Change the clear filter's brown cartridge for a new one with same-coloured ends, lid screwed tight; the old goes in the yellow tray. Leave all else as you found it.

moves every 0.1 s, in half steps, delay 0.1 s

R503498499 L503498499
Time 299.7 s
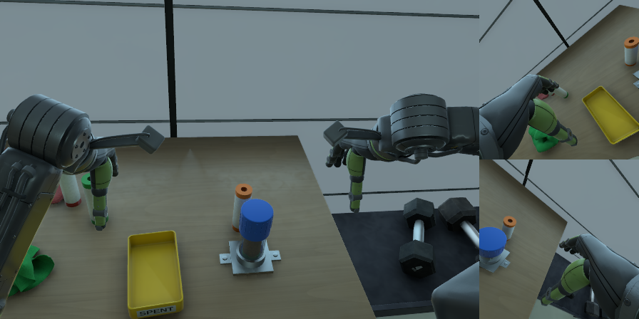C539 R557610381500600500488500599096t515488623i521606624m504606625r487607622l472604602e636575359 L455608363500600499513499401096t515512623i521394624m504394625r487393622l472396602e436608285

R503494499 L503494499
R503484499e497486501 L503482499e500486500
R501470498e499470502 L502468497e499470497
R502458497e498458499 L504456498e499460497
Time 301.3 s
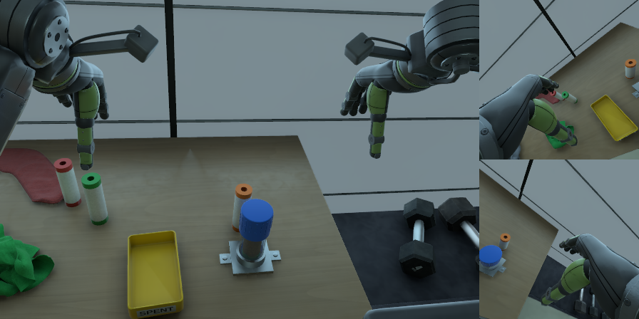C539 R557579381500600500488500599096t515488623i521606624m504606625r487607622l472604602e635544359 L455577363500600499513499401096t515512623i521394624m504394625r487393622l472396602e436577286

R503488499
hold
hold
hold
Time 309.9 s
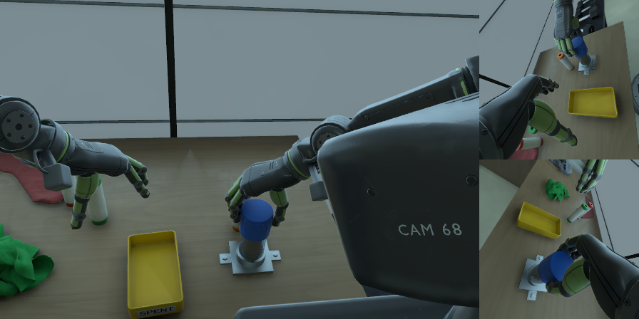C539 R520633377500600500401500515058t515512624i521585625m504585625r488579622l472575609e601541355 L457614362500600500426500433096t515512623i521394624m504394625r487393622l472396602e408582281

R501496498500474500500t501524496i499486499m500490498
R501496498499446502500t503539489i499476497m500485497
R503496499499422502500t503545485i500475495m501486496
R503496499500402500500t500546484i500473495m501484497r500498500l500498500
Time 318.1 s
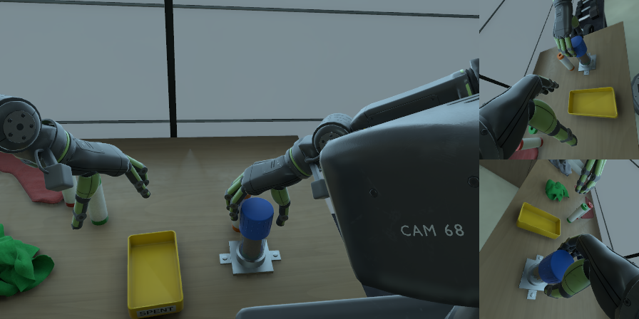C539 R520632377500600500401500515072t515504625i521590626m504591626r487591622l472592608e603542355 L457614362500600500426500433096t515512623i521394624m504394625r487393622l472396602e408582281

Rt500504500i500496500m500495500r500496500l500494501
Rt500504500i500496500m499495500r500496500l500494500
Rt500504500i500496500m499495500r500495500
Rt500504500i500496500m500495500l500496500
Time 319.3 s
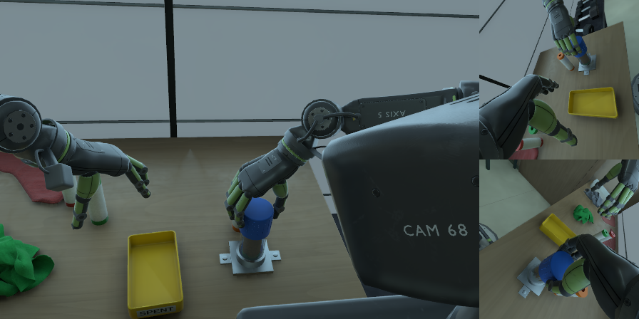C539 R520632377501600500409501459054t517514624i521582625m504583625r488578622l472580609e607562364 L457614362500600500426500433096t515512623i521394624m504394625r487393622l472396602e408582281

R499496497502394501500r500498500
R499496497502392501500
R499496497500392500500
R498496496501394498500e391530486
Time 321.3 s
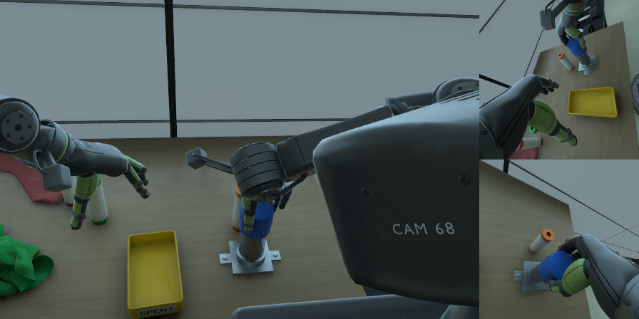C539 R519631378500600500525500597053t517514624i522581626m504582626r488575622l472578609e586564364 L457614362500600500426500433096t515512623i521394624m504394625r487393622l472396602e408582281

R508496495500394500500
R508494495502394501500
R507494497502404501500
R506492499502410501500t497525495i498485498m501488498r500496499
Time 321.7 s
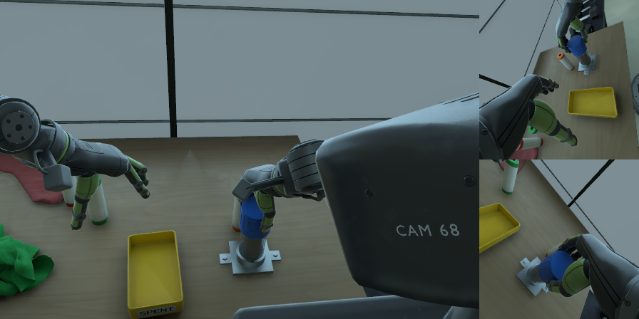C539 R519631377501600500440501580053t516514624i522582626m504583626r487576622l472578609e611566364 L457614362500600500426500433096t515512623i521394624m504394625r487393622l472396602e408582281

R506492499499420502500
R506490499501428503500
R503488499501448503500
R503488499501474503500
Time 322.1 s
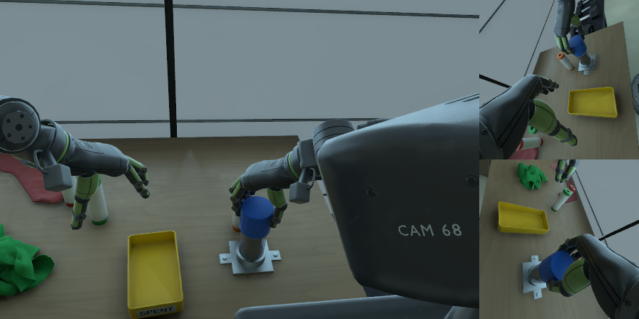C539 R520631377501600500408501539053t515514624i522582626m505583626r487575622l472578609e617568363 L457614362500600500426500433096t515512623i521394624m504394625r487393622l472396602e408582281

hold
hold
R502494501t499520497i499488499m500490498r501498500
R502496501t499508499i500495499m500496499r500499500
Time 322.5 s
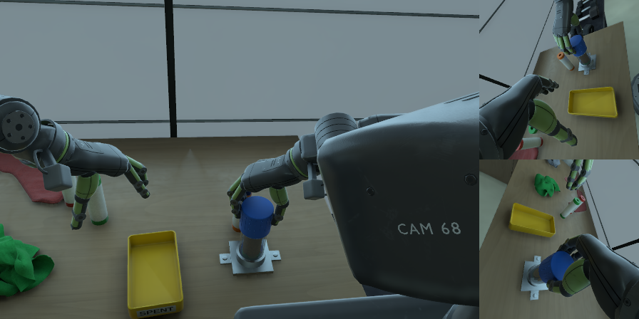C539 R520631377500600500404500529053t515514624i521582626m505583626r487575622l472578609e617570363 L457614362500600500426500433096t515512623i521394624m504394625r487393622l472396602e408582281

R503496499t500499500i500501500m500501500r500501500l500501500
R503496499500504500500t500497500i500503500m500503500r500503500l500503500
R503496499500526500500t500495500i500505500m500505500r500505500l500506500
R501498498500552500500t499488500i499510500m500510500r500515500l501511500
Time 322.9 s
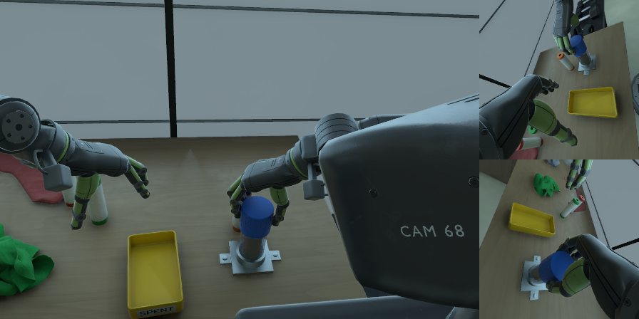C539 R520631377500600500405500532058t516511624i522584626m504585626r487577622l472580609e617568363 L457614362500600500426500433096t515512623i521394624m504394625r487393622l472396602e408582281

R500498496500572500500t500491500i499510500m500506500e474486505
R499498497502584501500t500495500i499504500m500502500
R498498499502592501500i500498500l500503499
R499498497500600500500t500501500
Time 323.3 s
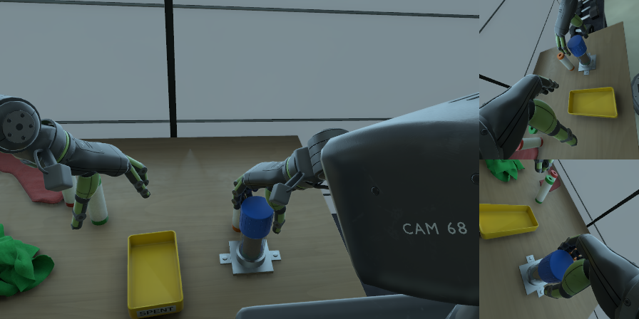C539 R520631378500600500431500572076t515502625i521594626m504592626r487590622l473589609e612566364 L457614362500600500426500433096t515512623i521394624m504394625r487393622l472396602e408582281

R501498498500604500500m500499499
R501498498500608500500
R501498498500608500500
R501498498498606499500
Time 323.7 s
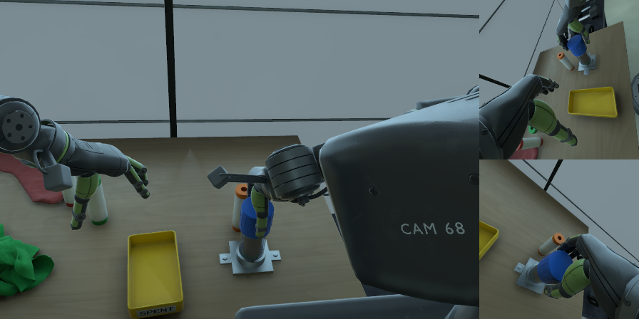C539 R520631378499600500502500600072t515503624i521591626m504590625r487591622l472592608e593565365 L457614362500600500426500433096t515512623i521394624m504394625r487393622l472396602e408582281

R502500497498606499500e413532493
R502500497498606499500
R504500498498606499500e431522486
R504500498500604500500e437494480
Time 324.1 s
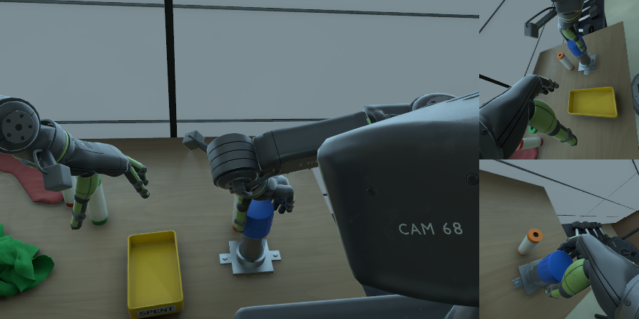C539 R520631378499600500580501559072t515503625i521591626m504590625r487591622l472592608e572571363 L457614362500600500426500433096t515512623i521394624m504394625r487393622l472396602e408582281

R504498498500606500500e444480477
R504496498500606500500e454484479
R504498498500604500500e465496485
R503498499500604500500e479508492
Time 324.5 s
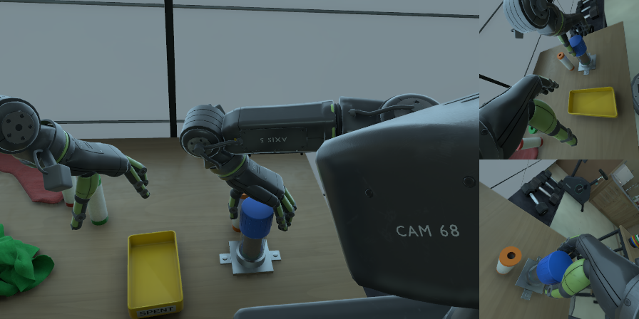C539 R520631378500600500600500492072t515503625i521591626m504590625r487591622l472592608e564568359 L457614362500600500426500433096t515512623i521394624m504394625r487393622l472396602e408582281

R503496499502604501500
R504498498502606501500
R505498496499606502500
R504498498499604502500
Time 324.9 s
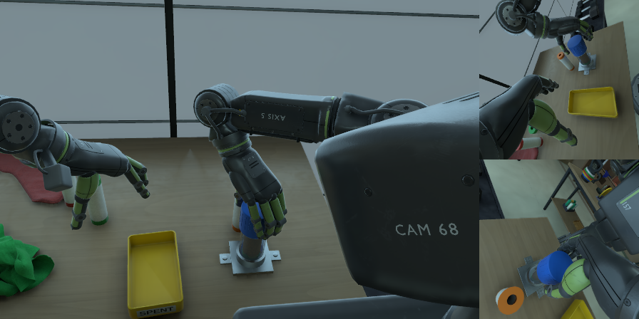C539 R520631378500600501555500417072t515503625i521591626m504590625r487591622l472592608e567572361 L457614362500600500426500433096t515512623i521394624m504394625r487393622l472396602e408582281

R504498498499606502500
R505498496499604502500
R505498496500606500500
R502498497502606501500
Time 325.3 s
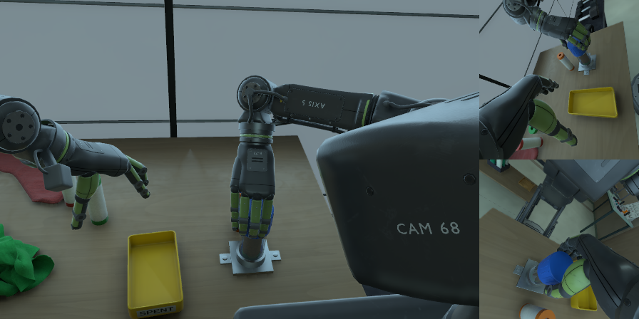C539 R520631378500600500479500402072t515503625i521591626m504590625r487591622l472592608e587571366 L457614362500600500426500433096t515512623i521394624m504394625r487393622l472396602e408582281

R502498497502606501500e599464496
R502496497501606503500
R502498497501606503500
R500500496502604501500
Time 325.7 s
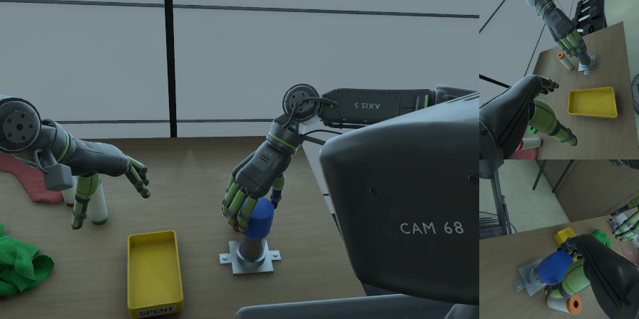C539 R520631378501600500414501449072t515503625i521591626m504590625r487591622l472592608e606561364 L457614362500600500426500433096t515512623i521394624m504394625r487393622l472396602e408582281

R500498496502594501500
R502498497502576501500
R502498497502550501500
R504498498
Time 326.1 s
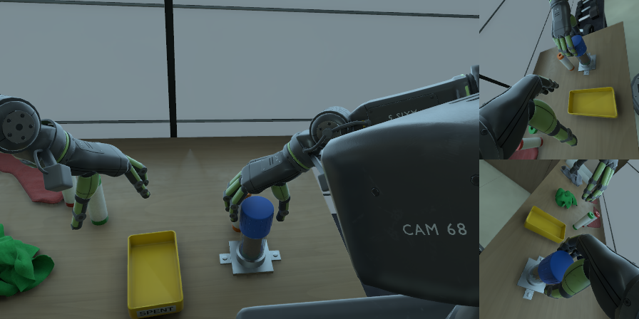C539 R520631377501600500400501506072t515503625i521591626m504590625r487591622l472592608e605545357 L457614362500600500426500433096t515512623i521394624m504394625r487393622l472396602e408582281

R504498498499504502500
hold
hold
hold
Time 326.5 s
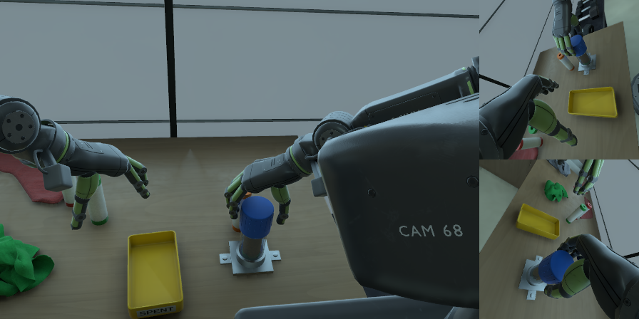C539 R520631377500600500401500516072t515503625i521591626m504590625r487591622l472592608e603541355 L457614362500600500426500433096t515512623i521394624m504394625r487393622l472396602e408582281

Rt500504500i500496500m500495500r500495500l500495501
R501496498
R503496499t500504500i500496500m500495500l500494501
Rt500504500i500496500m500495500r500495500l500495500
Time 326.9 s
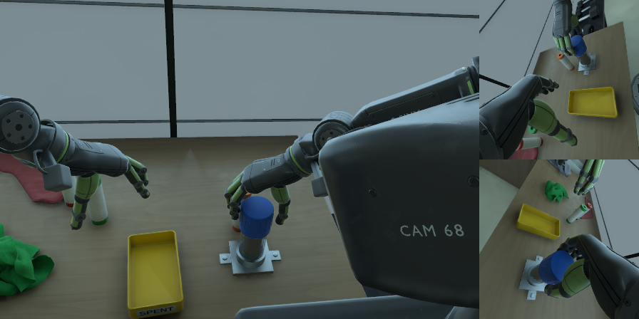C539 R520631377500600500401500515065t515506625i521587626m504586625r487587622l472587609e603541355 L457614362500600500426500433096t515512623i521394624m504394625r487393622l472396602e408582281

Rt500504500i500496500m500495500r500495500
Rt500504500i500496500m499500500r500495500l500496500
Rt500504500i500496500r500495500l500496500
R504498498500496500500t500504500i500501500m500501500r500495500l500496500
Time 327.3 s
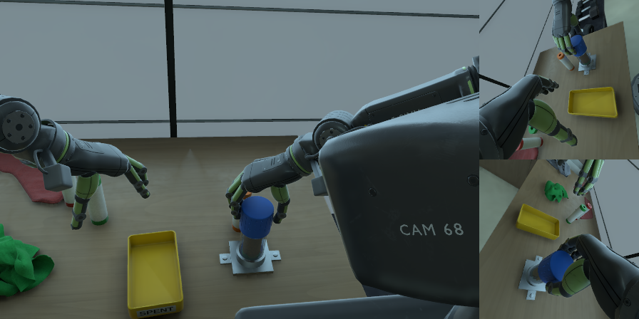C539 R520631377500600500401500515059t515510625i521584626m504584625r487581622l472582609e603541355 L457614362500600500426500433096t515512623i521394624m504394625r487393622l472396602e408582281

R502496497500472500500t500499500r500495500l500496500
R502496497500446500500t500508500i500495500m500497500r500500499l500501500
R504496500500422500500t501519497i500489499m500494499r500501500
R502498501500404500500t501527495i499485498m500492499
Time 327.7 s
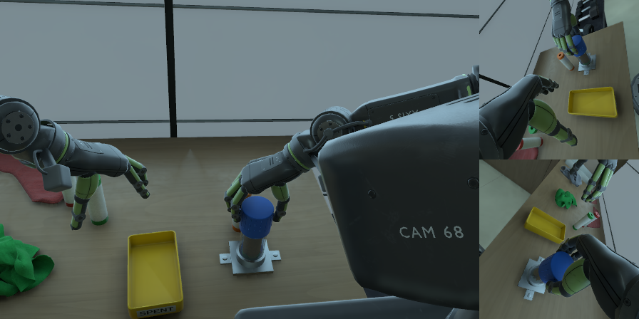C539 R520630377500600500401500487056t516513625i521583626m504584625r487577621l472579609e609556362 L457614362500600500426500433096t515512623i521394624m504394625r487393622l472396602e408582281

R500496500500394500500t501524495
R499496497502394501500t500525495i499484498m500490499r500497500l500498500
R499496497499392502500t499525495
R499496497500392500500
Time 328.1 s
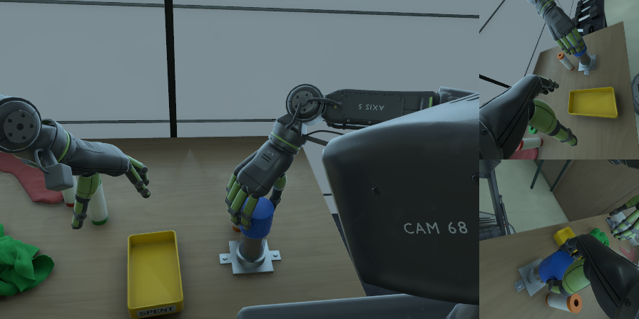C539 R521631378500600501432501427053t517515624i521582625m504583625r487578622l472580609e600568366 L457614362500600500426500433096t515512623i521394624m504394625r487393622l472396602e408582281

R498496496500392500500
R499496494501392498500e391530486
R499496494501392498500
R499496494501392498500
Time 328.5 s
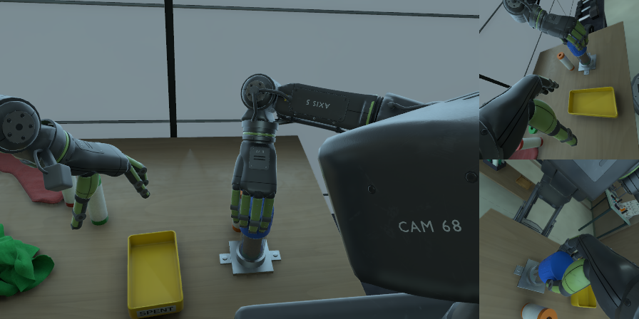C539 R521630378500600500506500400053t517514625i521581625m503582625r487576622l472578609e578575365 L457614362500600500426500433096t515512623i521394624m504394625r487393622l472396602e408582280

R498496492501392498500e427470469
R500498493501392498500e445456471
R500498493501392498500t497527494i500486498m501493498
R503498492501392498500e491478492
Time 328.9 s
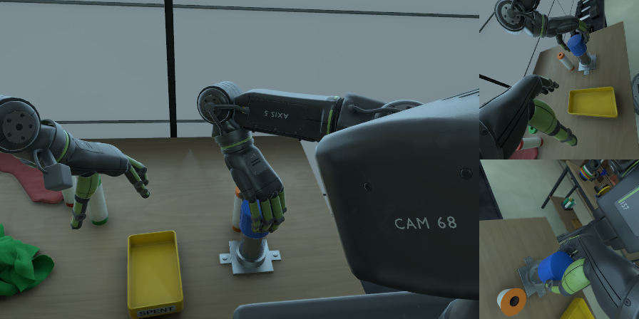C539 R520630379499600500582500443053t518513625i521581625m503581625r487576622l472578609e563569359 L457615362500600500426500433096t515512623i521394624m504394625r487393622l472396602e408582280

R503498492501392498500e512492503
R501498494501392498500e524502510
R503498495501392498500e534500514
R503500495501392498500e544502516
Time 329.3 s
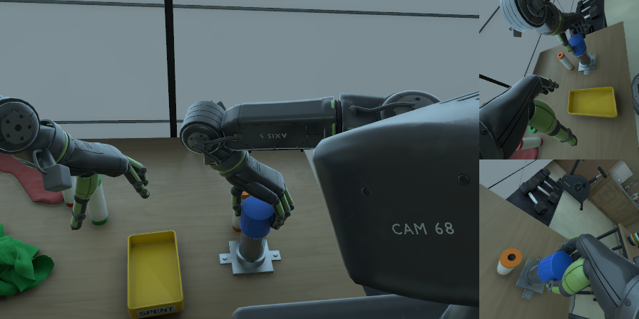C539 R520630378499600500599501511053t517513624i522581625m504582625r487576622l472578609e566568360 L457614362500600500426500433096t515512623i521394624m504394625r487393622l472396602e408582281

R503500495501394498500e553502517
R503498495502394501500e559480511
R503500495502392501500t497526495e568458504
R503500495501390498500e577474505
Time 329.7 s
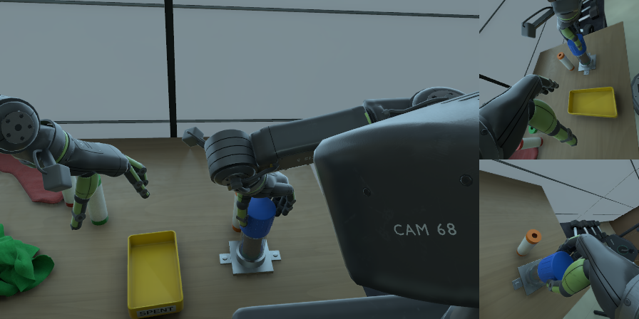C539 R519630378499600500562501579053t516514624i522581625m504583625r487576622l472578609e578566363 L457614362500600500426500433096t515512623i521394624m504394625r487393622l472396602e408582281

R505498496501392498500
R502498497500392500500m501490499r501496499
R502496497502392501500
R501496494501394503500t502526495
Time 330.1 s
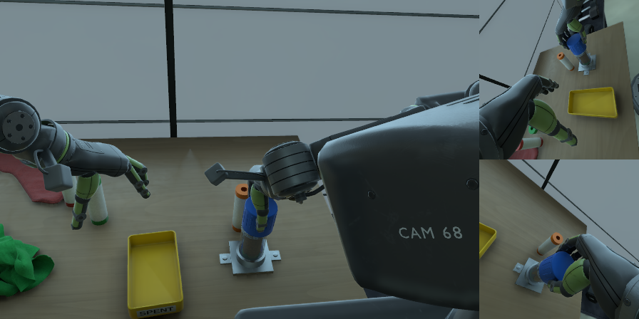C539 R520629378501600500475501597053t513514624i522581625m504583625r487576621l472578609e603563364 L457614362500600500426500433096t515512623i521394624m504394625r487393622l472396602e408582281

R501496494499402502500
R501494494500412500500
R500494496501420503500
R500494496501430503500t503526495r500497500
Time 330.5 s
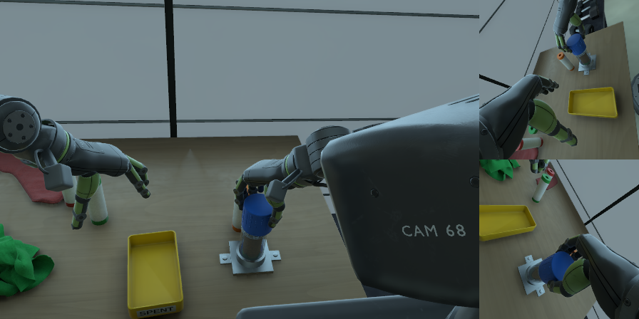C539 R520629377501600500422501563053t513514624i522581625m505583625r488576621l472578609e614565363 L457614362500600500426500433096t515512623i521394624m504394625r487393622l472396602e408582281

R501494498501446503500
R501494498501472503500
hold
Ri498486498m500491498r500499500
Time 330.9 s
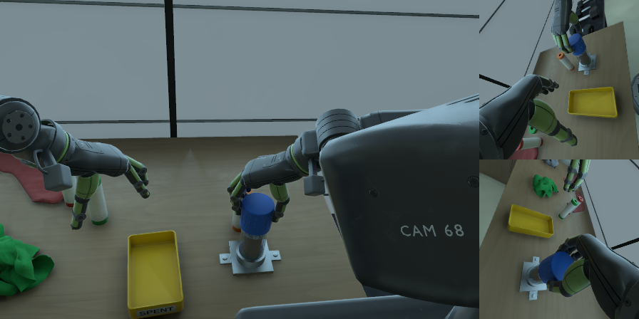C539 R520629377500600500404500529053t515514624i522581625m505583625r487575622l472578609e618569363 L457614362500600500426500433096t515512623i521394624m504394625r487393622l472396602e408582281

hold
hold
R503498499
R504498500
hold
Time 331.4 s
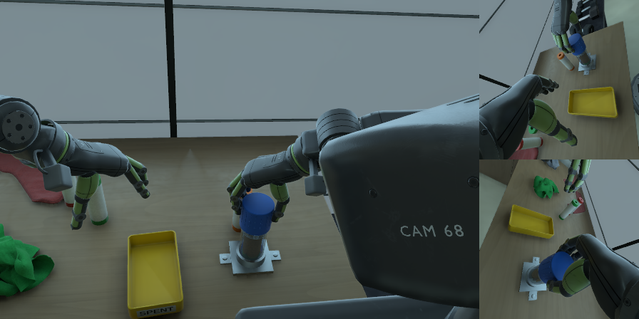C539 R520629377499600500404500528053t515514624i521581625m504582625r487575622l472578609e618569363 L457614362500600500426500433096t515512623i521394624m504394625r487393622l472396602e408582281

R504498498
hold
hold
R501490498 Lt500496501i500504501m500505500r500505500l500503502
R501482498 Lt500489501i500512501m500512500r500512500l500509505
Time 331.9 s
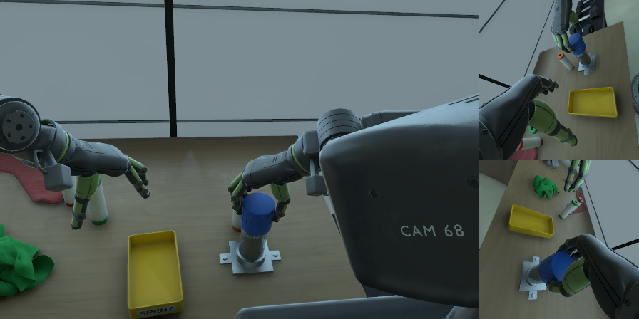C539 R520629377500600500404500529053t515514624i521581625m504582625r487575622l472578609e618569363 L457614362500600500426500433096t515512623i521394624m504394625r487393622l472396602e408582281

R504470498 Li500513501m500512500r500512500
R504458498t503527494 Lt500487500i500512500m500512500r500512500l501509504
R501446498 Lt500497500i500499500m500501500r500506500
R508438498501504498500e504464490 Lt500486501i500506501m500504500r500507500l500506502
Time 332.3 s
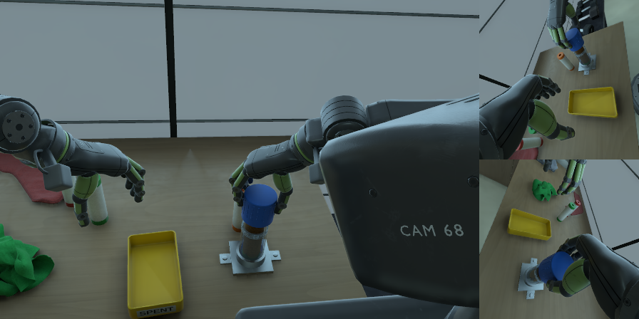C539 R520620377499600500404499529053t516514624i521581625m504583625r487575622l472578609e618565362 L457614362500600500426500433074t515498624i521409626m504408625r488409622l473407608e408582281

R542446493501520498500e534458476 Lt500495500i500504500m500505500
R578458487500538500500t501526495i499485498e566462461 L506498499i500503500m500505500l500503501
R602478483499546502500e582476452 L528500504i500501499m500504500
R610492486500548500500 L555504510t500491500i500503500m500503500
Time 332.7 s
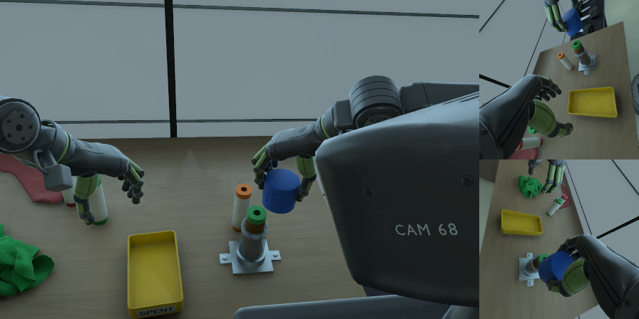C539 R531611376500600500412500547053t517514624i521582625m504583625r487575622l472578609e626558357 L458615362500600500426500433065t515492624i521412626m504412625r488413622l472411609e408582281

R612502487498550499500 L579510516t501476497i500511499m500506499
R610504486498552499500 L593512520t500502500i500501500m500501500
R608502485501552498500 L600514522m500499500
R607502484501550498500t500526495e568512436 L601514523e525498581
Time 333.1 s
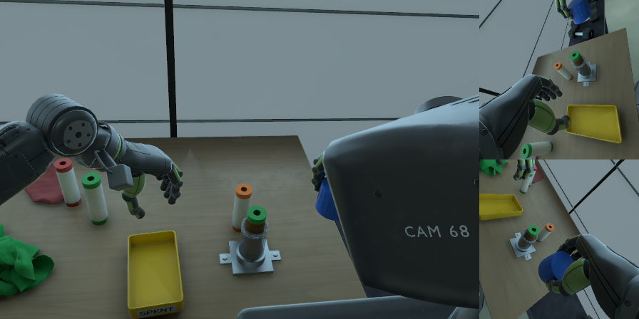C539 R556612373499600500436499577053t517514624i521582625m504583625r487575622l472578609e645558345 L476617367500600499426500433050t516482624i521418625m504416625r488413622l472411609e410583292

R598502486498544499500e560516438 L601512520
R586502487498538499500e547520447 L601512520m500499500
R565500491499530497500 L600512522
R545500495499520497500 L598514523
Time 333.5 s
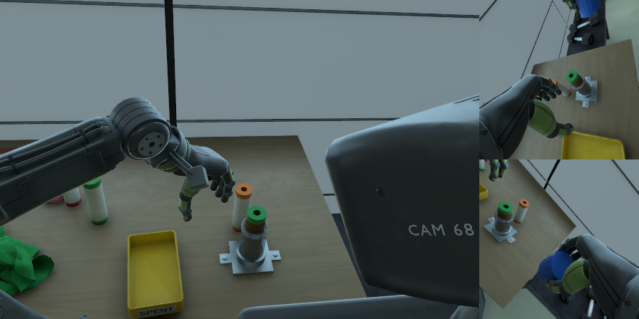C539 R576612370499600500464500593053t516514624i521582625m504583625r487575622l472578609e659562331 L498621372500600499426499433063t515493624i521414626m504414625r488413622l472411609e417583311

R524500496498510499500 L587512519
L576510514
R498496496501500498500 L556506511
L538504507
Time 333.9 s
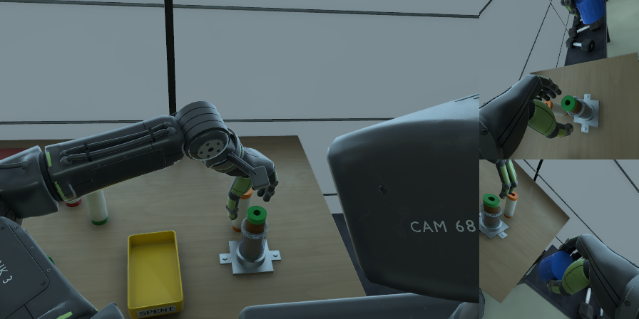C539 R580613370500600500470500596053t516514624i521582625m504583625r487575622l472578609e662564327 L517624376500600499426499433064t515493624i521414626m504414625r488413622l472411609e428584327

Rt499526494 L518500502
hold
hold
hold
